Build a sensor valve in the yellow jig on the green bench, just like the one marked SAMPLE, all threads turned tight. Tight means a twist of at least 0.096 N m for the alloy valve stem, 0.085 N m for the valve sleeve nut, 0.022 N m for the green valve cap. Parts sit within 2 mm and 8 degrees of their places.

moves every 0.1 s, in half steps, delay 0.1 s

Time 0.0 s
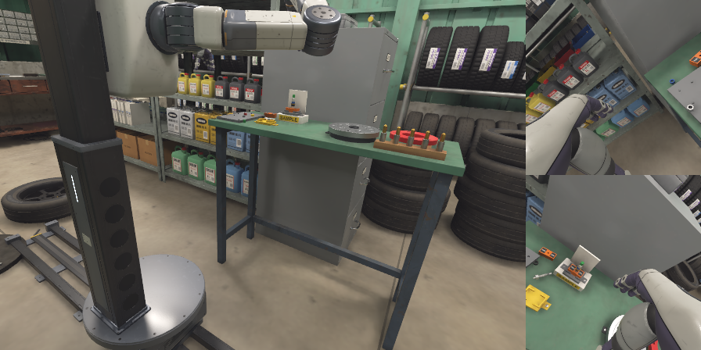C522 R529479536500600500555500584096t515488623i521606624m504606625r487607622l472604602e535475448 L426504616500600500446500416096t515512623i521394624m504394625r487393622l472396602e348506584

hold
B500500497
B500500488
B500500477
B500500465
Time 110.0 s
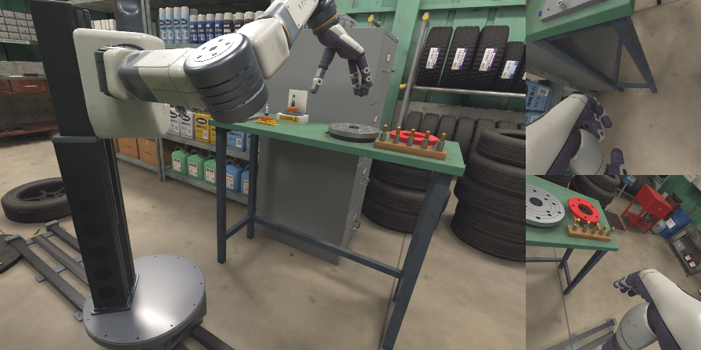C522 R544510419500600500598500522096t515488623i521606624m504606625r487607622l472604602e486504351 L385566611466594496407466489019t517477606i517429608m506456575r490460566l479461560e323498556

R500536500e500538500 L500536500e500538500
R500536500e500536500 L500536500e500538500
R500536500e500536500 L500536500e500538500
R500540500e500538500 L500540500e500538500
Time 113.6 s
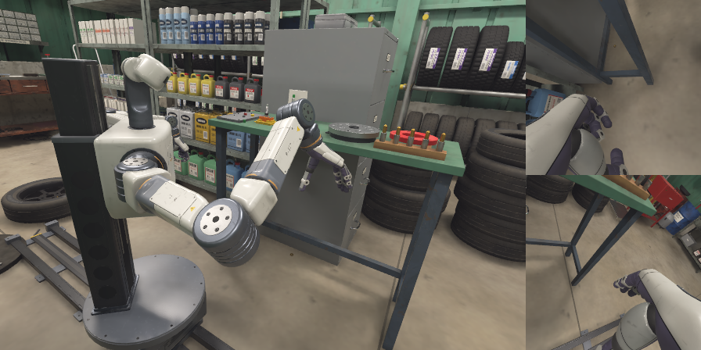C522 R544575419500600500598500522096t515488623i521606624m504606625r487607622l472604602e487570351 L385631611466594496407466489019t517477606i517429608m506456575r490460566l479461560e323564556

R500524500e503530504 L500524500e500532498
R500516500e503522504 L500516500e500522498
L500510500e502514502
hold
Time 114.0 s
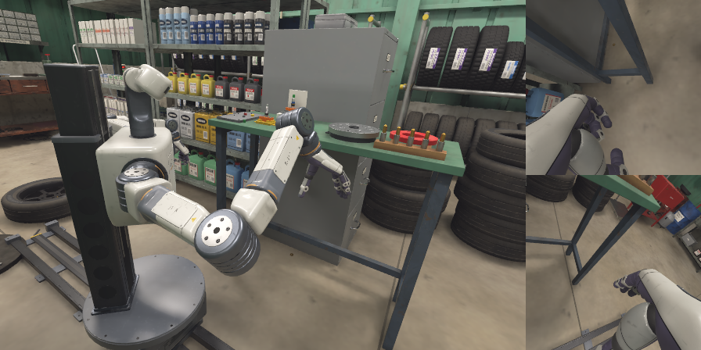C522 R545579419500600500598500522096t515488623i521606624m504606625r487607622l472604602e487574352 L385634611466594496407466489019t517477606i517429608m506456575r490460566l479461560e323569555

R500502500
hold
hold
hold
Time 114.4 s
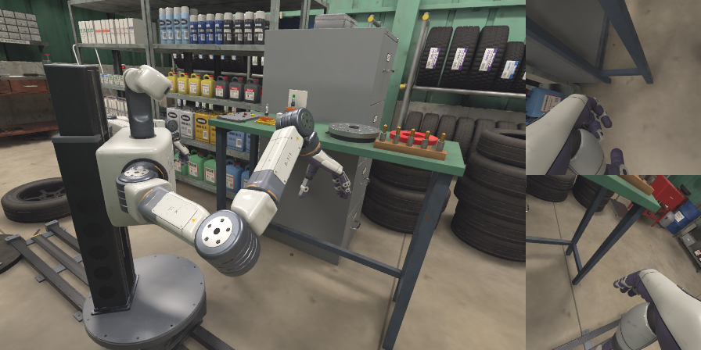C522 R545579419500600500598500522096t515488623i521606624m504606625r487607622l472604602e487574352 L385634611466594496407466489019t517477606i517429608m506456575r490460566l479461560e323569555

hold
R500506500 L500506500
R500514500e500514500 L500514500e500514500
R500526500e500524500 L500524500e500526500
R500534500e500536500 L500534500e500536500
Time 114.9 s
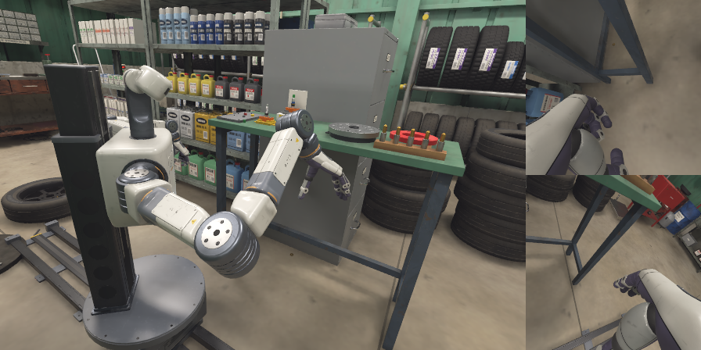C522 R544581419500600500598500522096t515488623i521606624m504606625r487607622l472604602e487577352 L385637611466594496407466489019t517477606i517429608m506456575r490460566l479461560e323571555

R500542500e500540500 L500542500e500540500
R500550500e498546498 L500552500e500544502
R500552500e497546496 L500552500e500544502
R500542500e498538498 L500542500e500536500
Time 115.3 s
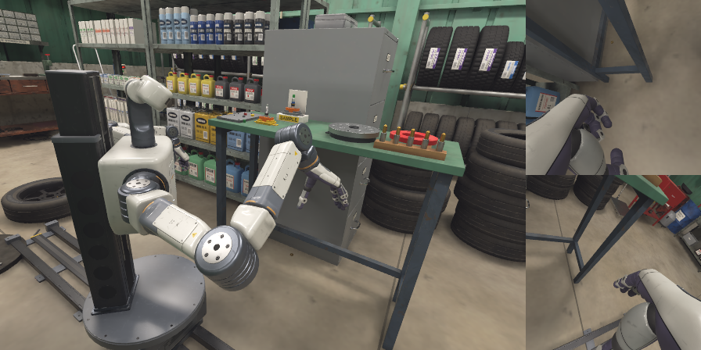C522 R544589419500600500598500522096t515488623i521606624m504606625r487607622l472604602e487583352 L385645611466594496407466489019t517477606i517429608m506456575r490460566l479461560e323577556

R500542500e498540498 L500542500e500540500
R500542500e500542500 L500542500e500542500
R500542500e500544500 L500542500e500544500
R500542500e500544500 L500542500e500542500
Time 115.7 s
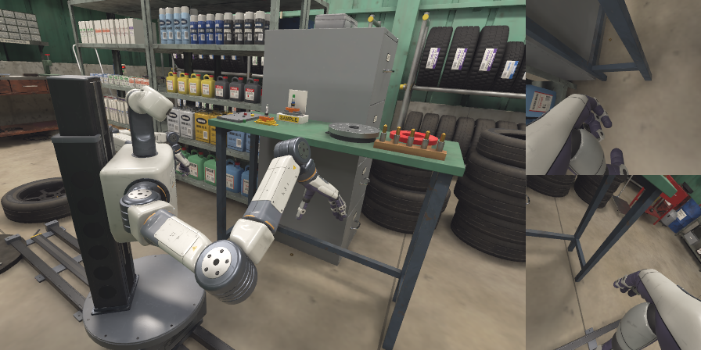C522 R545597419500600500598500522096t515488623i521606624m504606625r487607622l472604602e486591351 L385653611466594496407466489019t517477606i517429608m506456575r490460566l479461560e323585556

R500542500e500544500 L500542500e500544500
R500544500e500544500 L500542500e500544500
R500542500e500542500 L500542500e500542500
R500542500e500542500 L500542500e500542500
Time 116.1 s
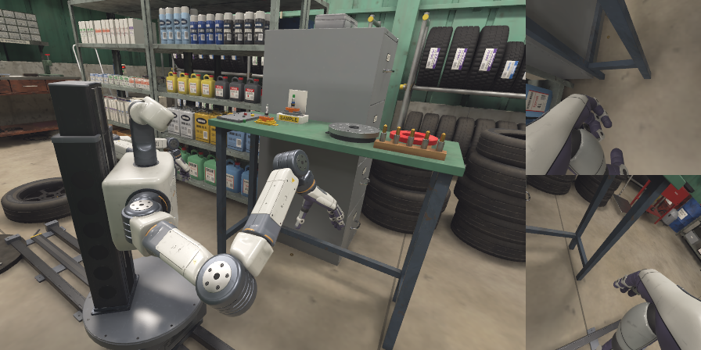C522 R544605419500600500598500522096t515488623i521606624m504606625r487607622l472604602e486599351 L385661611466594496407466489019t517477606i517429608m506456575r490460566l479461560e323593556

R500544500e500542500 L500544500e500542500
R500544500e500544500 L500544500e500544500
R500544500e500544500 L500544500e500544500
R500542500e500544500 L500544500e500544500
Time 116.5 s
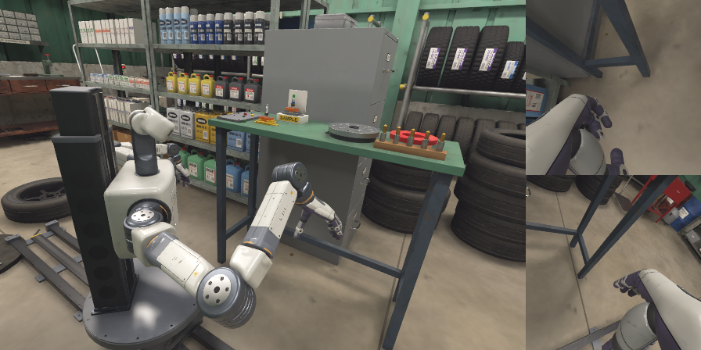C522 R544614419500600500598500522096t515488623i521606624m504606625r487607622l472604602e486609351 L385670611466594496407466489019t517477606i517429608m506456575r490460566l479461560e323603556

R500544500e500544500 L500544500e500544500
R500542500e500542500 L500542500e500542500
R500540500e500542500 L500540500e500542500
R500540500e500540500 L500540500e500542500
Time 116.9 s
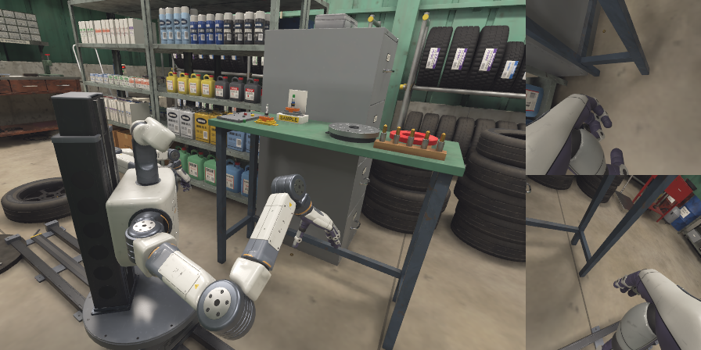C522 R544623419500600500598500522096t515488623i521606624m504606625r487607622l472604602e486617351 L385678611466594496407466489019t517477606i517429608m506456575r490460566l479461560e323611556

R500540500e500540500 L500540500e500542500
R500542500e500542500 L500540500e500540500
R500544500e500542500 L500542500e500540500
R500542500e500542500 L500542500e500540500
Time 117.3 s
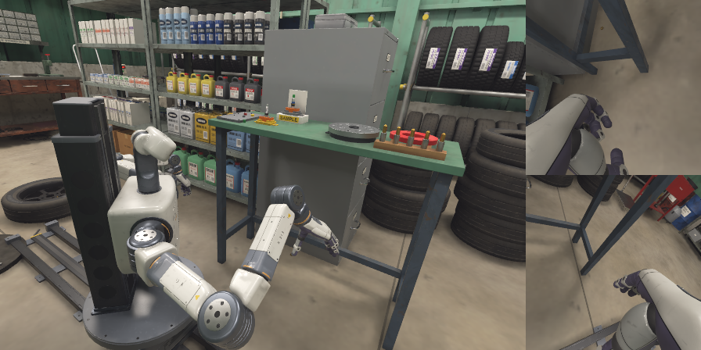C522 R544630419500600500598500522096t515488623i521606624m504606625r487607622l472604602e486625351 L385686611466594496407466489019t517477606i517429608m506456575r490460566l479461560e323619556

R500540500e500540500 L500540500e500542500
R500538500e500540500 L500540500e500542500
R500538500e500540500 L502538500e500540500
R500542500e500542500 L500544500e500542500
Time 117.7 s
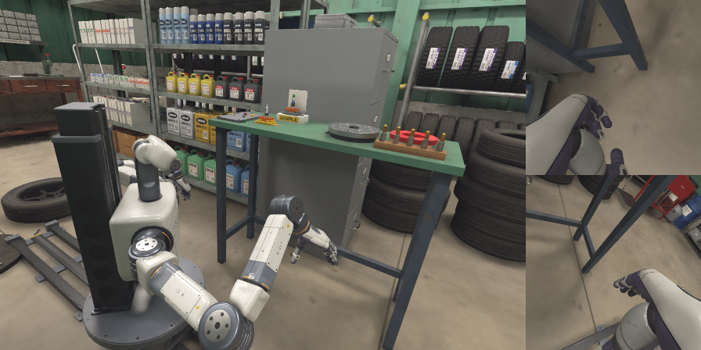C522 R544637419500600500598500522096t515488623i521606624m504606625r487607622l472604602e486631351 L385692611466594496407466489019t517477606i517429608m506456575r490460566l479461560e323625556

R500542500e500544500 L500542500e500542500
R500544500e500544500 L500544500e500544500
R500542500e500542500 L500540500e500542500
R500538500e500540500 L500538500e500540500
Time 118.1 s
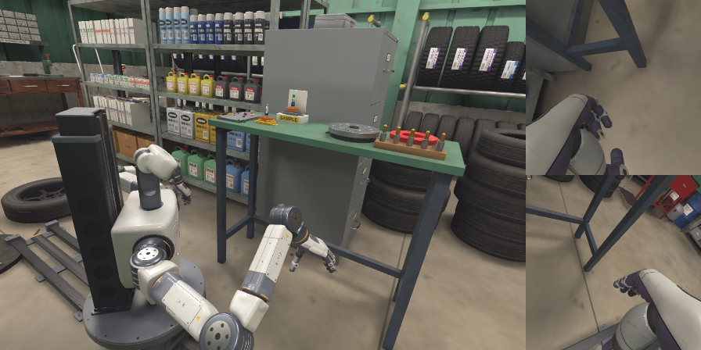C522 R544645419500600500598500522096t515488623i521606624m504606625r487607622l472604602e487639351 L385700611466594496407466489019t517477606i517429608m506456575r490460566l479461560e323633556

R500528500e503534504 L500528500e500536498
R500518500e503524504 L500518500e500526498
L500510500e502514502
R500502500 Le500502500
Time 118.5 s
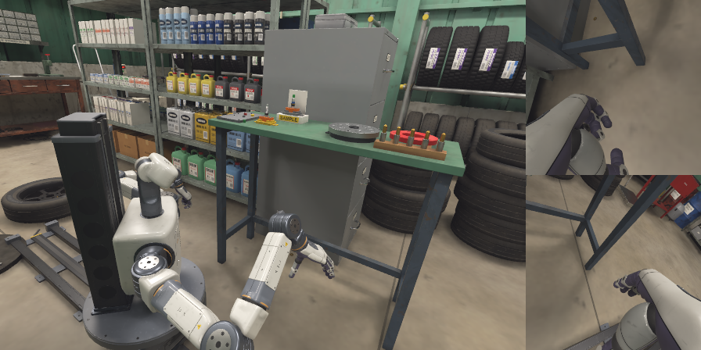C522 R545650419500600500598500522096t515488623i521606624m504606625r487607622l472604602e487645352 L385705611466594496407466489019t517477606i517429608m506456575r490460566l479461560e323640555

L500502500
hold
hold
B501499501
B505494507
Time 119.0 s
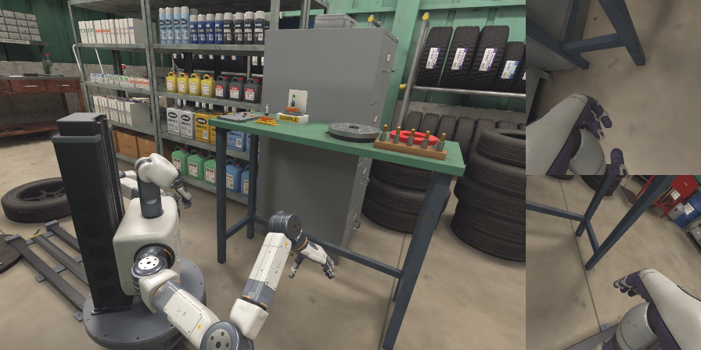C522 R545650419500600500598500522096t515488623i521606624m504606625r487607622l472604602e487646352 L385706611466594496407466489019t517477606i517429608m506456575r490460566l479461560e323640555

B514485519
B525475532
B534465543
B539457551
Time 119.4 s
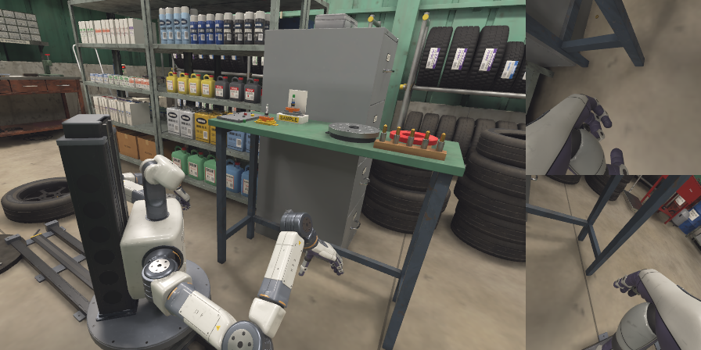C522 R555650424500600500596500528096t515488623i521606624m504606625r487607622l472604602e498646352 L384706604467594494408466483019t517477606i517429608m506456575r490460566l479461560e324640548

B540452556
B537452555
B532455550
B525462541
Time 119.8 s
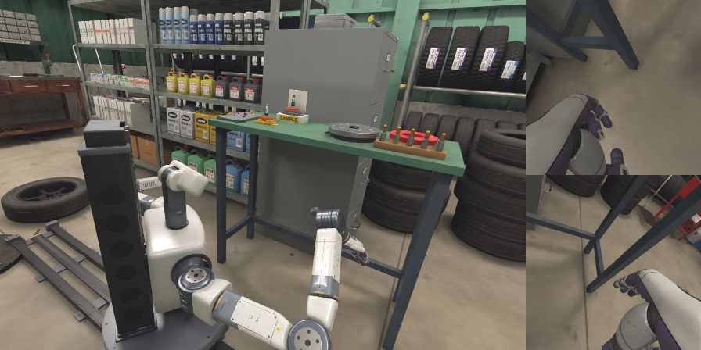C522 R582650435500600500590500544096t515488623i521606624m504606625r487607622l472604602e541646356 L382706584468594488412466467019t517477606i517429608m506456575r490460566l479461560e334640515

B518472531
B509485517
B503493505
B505490500
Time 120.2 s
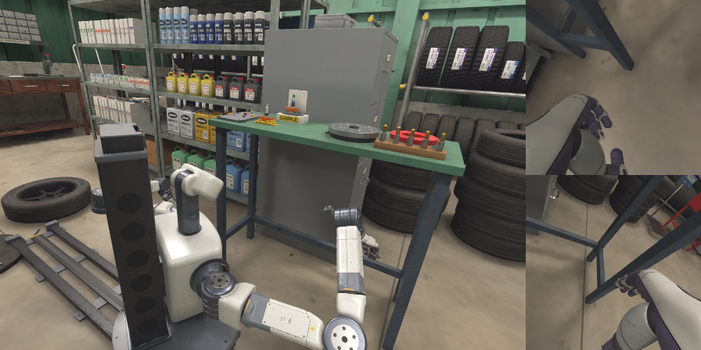C522 R590650440500600500587500549096t515488623i521606624m504606625r487607622l472604602e554646359 L381706576469594486414466462019t517477606i517429608m506456575r490460566l479461560e337640505

B512478499
B519465500
B524454500
B527447500
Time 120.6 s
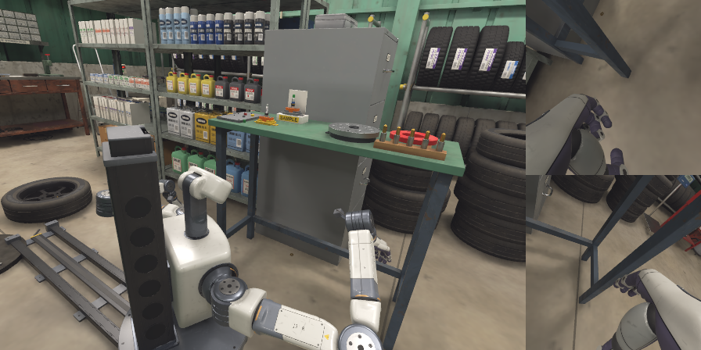C522 R599650434500600500587500549096t515488623i521606624m504606625r487607622l472604602e562646354 L391706570469594486414466462019t517477606i517429608m506456575r490460566l479461560e345640500

B530443500
B531443500
B529445500
B526450500
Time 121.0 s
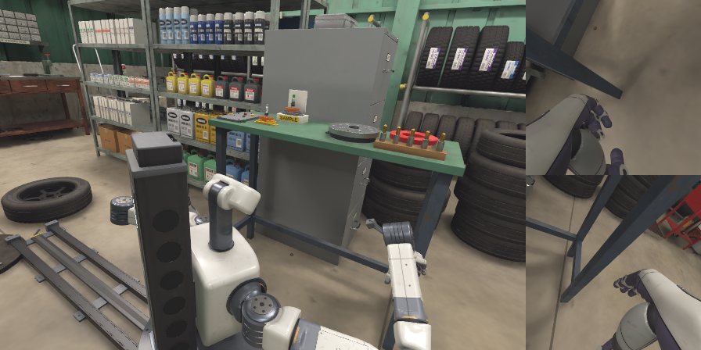C522 R622650419500600500587500549096t515488623i521606624m504606625r487607622l472604602e583646340 L413706555469594486414466462019t517477606i517429608m506456575r490460566l479461560e367640486

B522458500
B518467500
B511479499
B505491500
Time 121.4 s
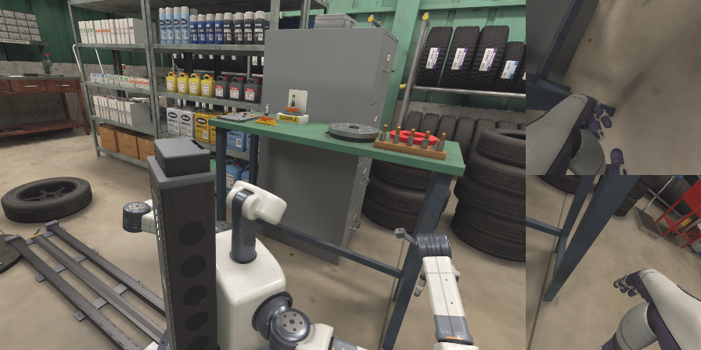C522 R638650408500600500587500549096t515488623i521606624m504606625r487607622l472604602e603646327 L430706545468594486414466462019t517477606i517429608m506456575r490460566l479461560e386640474

hold
hold
hold
hold
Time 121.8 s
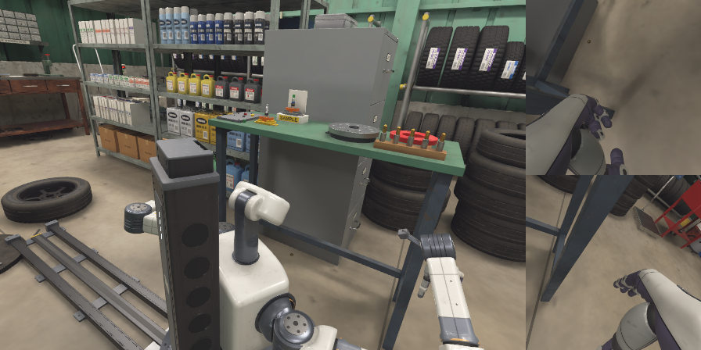C522 R638650408500600500587500549096t515488623i521606624m504606625r487607622l472604602e603646327 L430706545469594486414466462019t517477606i517429608m506456575r490460566l479461560e386640474

hold
L521500493502498498500t499505501i499494500
L546500484501496496500t498512509i498484512
L577502474503492494500t499518516i498478518
L595502469503490494500t499521516
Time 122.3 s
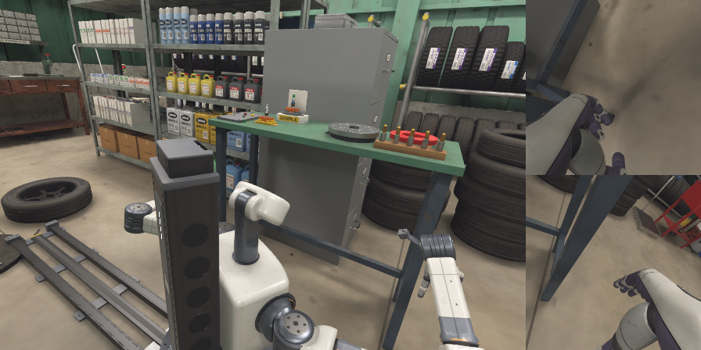C522 R638650408500600500587500549096t515488623i521606624m504606625r487607622l472604602e603646327 L438706542471595486414468460038t515488615i514413620m506456575r490460566l479461560e387640474

L614502463505490491500t502515509
L626502461505488489500t502507503i501497501e507500535
L631508469506486487500t500503501e513506555
L635514482506484487500t499501500e525514583
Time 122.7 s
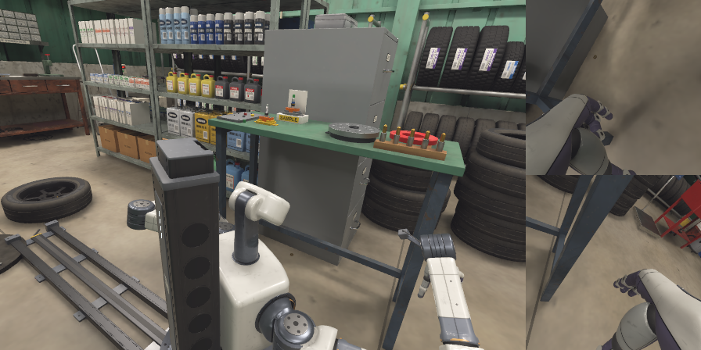C522 R638650408500600500587500549096t515488623i521606624m504606625r487607622l472604602e603646327 L457706536477596487416474453056t517502624i515405626m506456575r490460566l479461560e387639478

L632524505507484489500t498501500e534518606
L628532525507482489500e553524624
L626538540507480489500e561528627
L623538544507480489500e575532623
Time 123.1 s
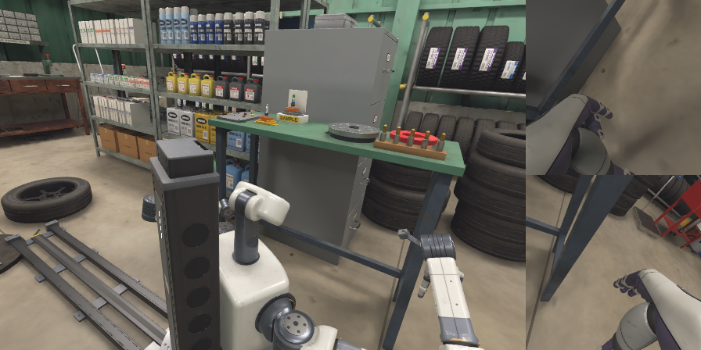C522 R638650408500600500587500549096t515488623i521606624m504606625r487607622l472604602e603646327 L483711538485598490420482443058t515503624i515403626m506456575r490460566l479461560e394642497

L623538546509480489500e586530618
L623540546509480491500e595526613
L621546549509480491500e607524605
L614552552509480491500
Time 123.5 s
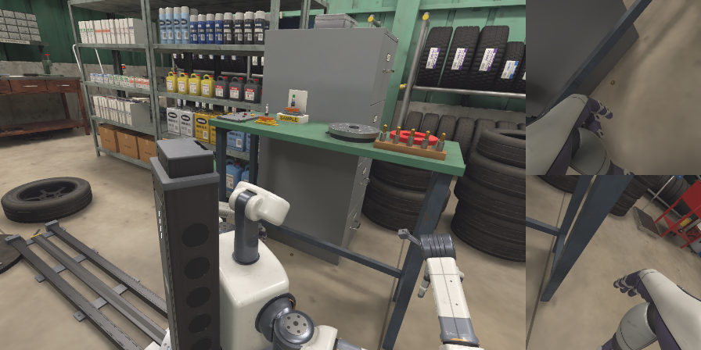C522 R638650408500600500587500549096t515488623i521606624m504606625r487607622l472604602e603646327 L506719547492599493426489433058t515503624i515403626m506456575r490460566l479461560e410647520

L600572557507482493500
L582588560507482495500
L567602564505484495500
L561610565505484495500
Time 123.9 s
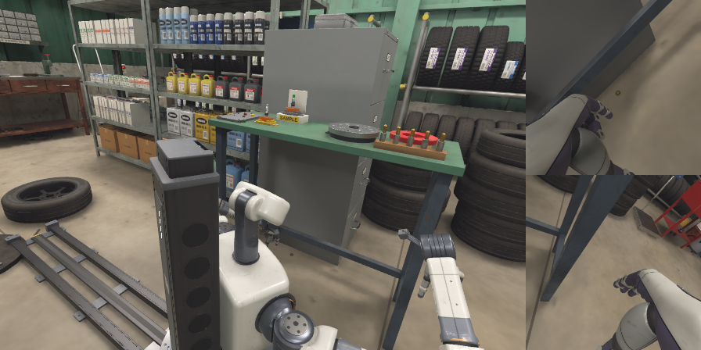C522 R638650408500600500587500549096t515488623i521606624m504606625r487607622l472604602e603646327 L527735559498600497435496424058t515503625i515403626m506456575r490460566l479461560e435652537

L555612567504484497500
L553610568504486497500e606540526
L552606572504486499500
L554598576504488499500
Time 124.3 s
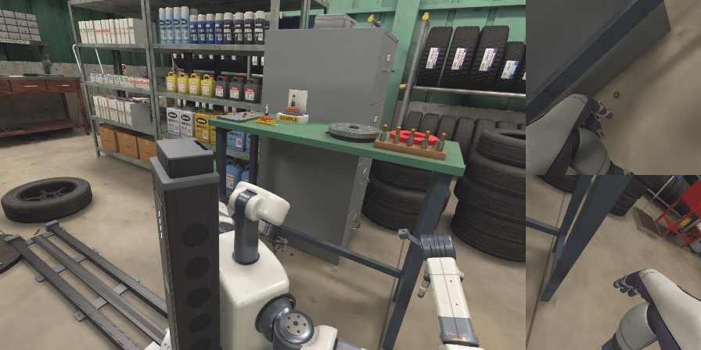C522 R638650408500600500587500549096t515488623i521606624m504606625r487607622l472604602e603646327 L537753569499600498441498419058t515503625i515403626m506456575r490460566l479461560e451658542

L553582578504490499500
L546562575
L537540566
L527524549
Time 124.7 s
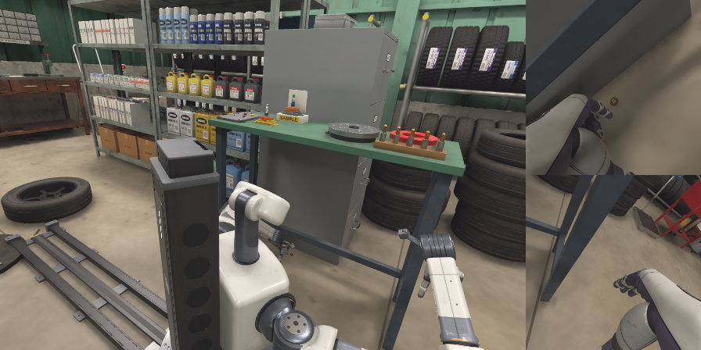C522 R638650408500600500587500549096t515488623i521606624m504606625r487607622l472604602e603646327 L547768583500600499445499417058t515503625i515403626m506456575r490460566l479461560e470667543

L512510531
L504504514
hold
hold
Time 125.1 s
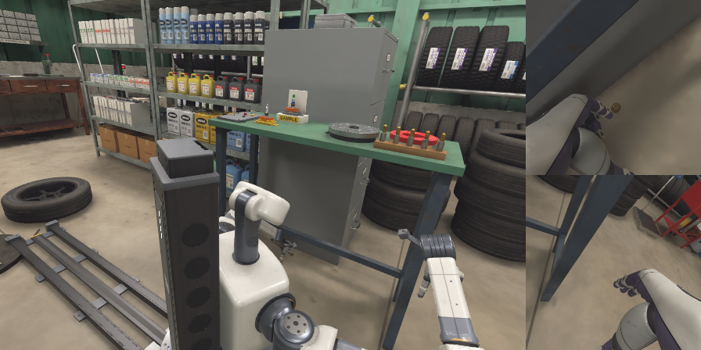C522 R638650408500600500587500549096t515488623i521606624m504606625r487607622l472604602e603646327 L550770588500600500445500416058t515503625i515403626m506456575r490460566l479461560e476670542

L498500502
hold
L501502504
L503504504
L507506507498500500500
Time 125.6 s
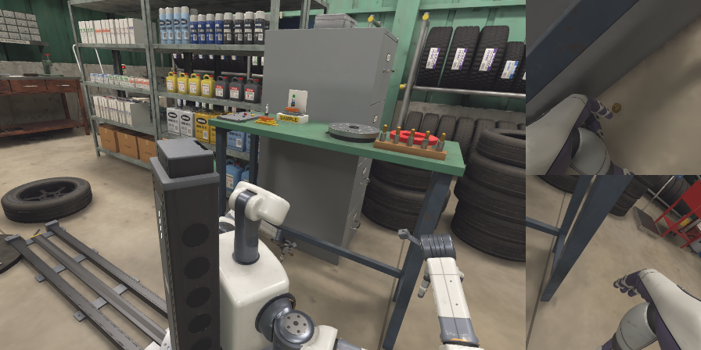C522 R638650408500600500587500549096t515488623i521606624m504606625r487607622l472604602e603646327 L550770588500600500445500416058t515503625i515403626m506456575r490460566l479461560e477670542

L507506509e522498499
L509506509498500500500e524498499
L509504509498500502500e520500497
L507506509e518506496
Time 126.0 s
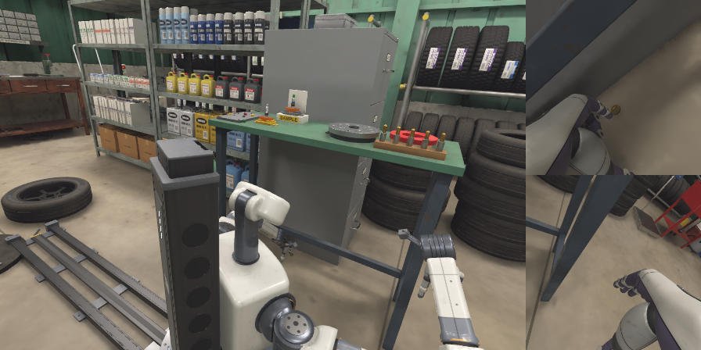C522 R638650408500600500587500549096t515488623i521606624m504606625r487607622l472604602e603646327 L551771590499600499445498416058t515503625i515403626m506456575r490460566l479461560e481670541

L509506509498500502500
L507506509
L509506509498500500500
L507506509
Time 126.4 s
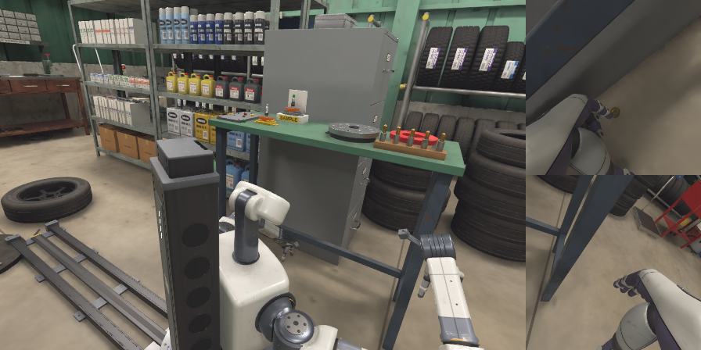C522 R638650408500600500587500549096t515488623i521606624m504606625r487607622l472604602e603645327 L553772591498600498445497416058t515503625i515403626m506456575r490460566l479461560e483671541

L507506509
L505506509
L507506509
L507506509
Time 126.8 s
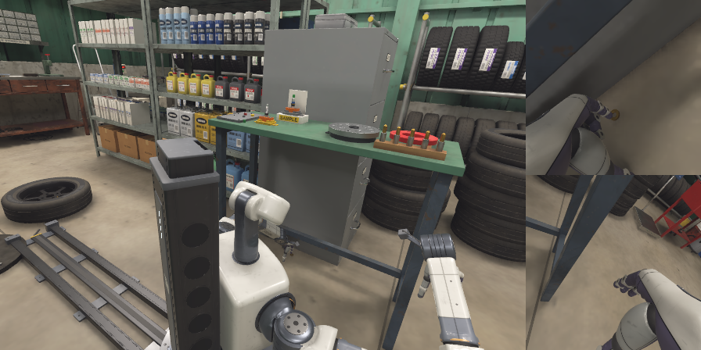C522 R638650408500600500587500549096t515488623i521606624m504606625r487607622l472604602e603646327 L554773593498600497445497416058t515503625i515403626m506456575r490460566l479461560e486673540

L505508509
L505510507
L503512506
L503512504
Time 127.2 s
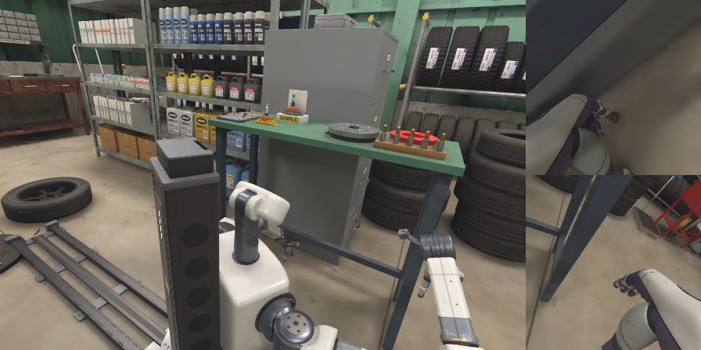C522 R638650408500600500587500549096t515488623i521606624m504606625r487607622l472604602e603646327 L555775595498600497445497416058t515503625i515403626m506456575r490460566l479461560e488675539

L502510502
L502506502
L500504500
L500500500
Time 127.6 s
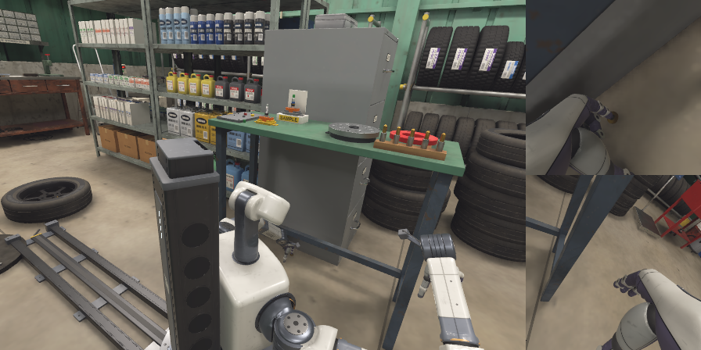C522 R638650408500600500587500549096t515488623i521606624m504606625r487607622l472604602e603646327 L555776595499600497445497416058t515503625i515403626m506456575r490460566l479461560e490677538

L498500500
Li500500499
hold
hold
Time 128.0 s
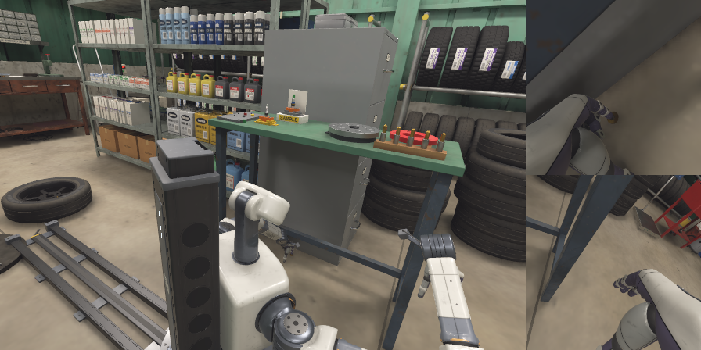C522 R638650408500600500587500549096t515488623i521606624m504606625r487607622l472604602e603646327 L555776595498600497445497416058t515503624i515404625m506456575r490460566l479461560e490677538

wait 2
Li500500501
L497502496
L495502491
L494506489
